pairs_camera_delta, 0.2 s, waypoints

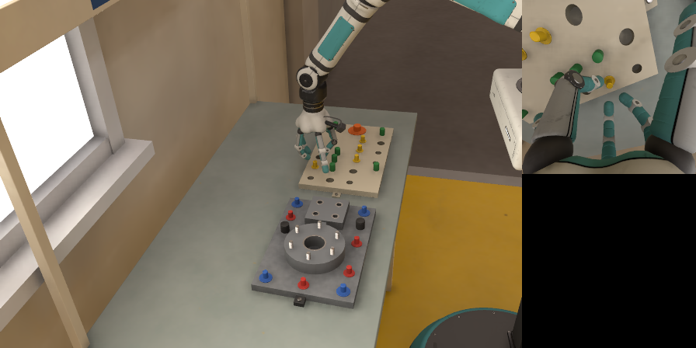R 162 -63 1626, 9 83 56, -99 -1 16, 36, tips 0 -26 147, 112 -36 129, 15 21 146, -16 21 147, -113 -37 129. Base. Camera 942, -8 -82 -56

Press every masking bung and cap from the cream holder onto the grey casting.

position x=+0 y=+0 z=+1 rotation rx=+0.2 ry=+0.0 rz=+0.1 grip=-1 thumb thumb_x=+0 thumb_y=+0 thumb_z=+0 index index_x=+0 index_y=+0 index_z=+1 middle middle_x=+0 middle_y=+0 middle_z=+0 ring ring_x=+0 ring_y=+0 ring_z=+0 little little_x=+0 little_y=+0 little_z=+0
